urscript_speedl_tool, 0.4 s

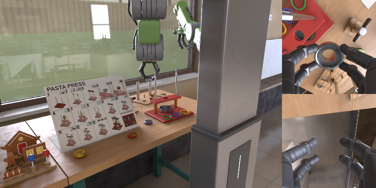R 312 130 1566, 22 96 15, -54 0 84, 39, tips 18 -28 147, 18 27 147, -18 27 146, -18 -27 146. L 45 288 1326, 0 100 0, -98 0 21, 37, tips 19 26 146, 18 -27 146, -18 -27 146, -18 27 146. Base. Camera 509, -1 28 96, 100 2 0

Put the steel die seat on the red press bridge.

speedl(in_tool([-0.001, 0.001, 0.002, 0.00, 0.00, 0.00]), a=5) # right
rq_move(176) # right
set_thumb([0.000, 0.000, 0.000]) # right
set_index([0.000, 0.000, 0.000]) # right
set_middle([0.000, 0.000, 0.000]) # right
set_ring([0.000, 0.000, 0.000]) # right
speedl(in_tool([0.007, -0.186, 0.043, -0.01, 0.00, -0.02]), a=5) # left
rq_move(211) # left
set_thumb([0.000, 0.000, 0.000]) # left
set_index([0.000, 0.000, 0.000]) # left
set_middle([0.000, 0.000, 0.000]) # left
set_ring([0.000, 0.000, 0.000]) # left
set_base([0.000, 0.000, 0.000])
